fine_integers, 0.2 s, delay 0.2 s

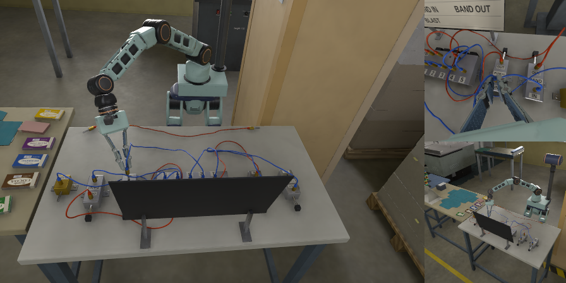R 705 -305 1046, 52 25 -82, 44 -90 1, 11. Base. Camera 1406 -137 1809, -72 14 -68, 11 99 9
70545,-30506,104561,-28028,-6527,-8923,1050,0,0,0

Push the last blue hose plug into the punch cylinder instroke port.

70552,-30505,103482,-28060,-6497,-8910,0,-2,0,0
